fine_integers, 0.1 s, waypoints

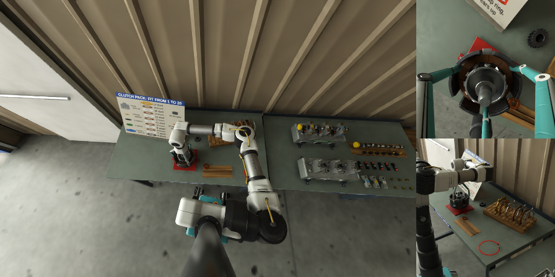R 342 247 83, -1 1 -100, 18 -98 -1, 127, tips 0 -70 199, 60 35 200, -61 35 200. Base. Camera 38 11 1116, 42 8 -91, 20 -98 0
34201,24685,8251,-31214,-2768,111,12703,0,-6962,19931,5993,3493,19980,-6123,3548,20004,0,0,0

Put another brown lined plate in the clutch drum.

34239,24655,8161,-31197,-2757,196,13667,0,-7594,19939,6600,3883,19989,-6580,3837,20019,9,27,0
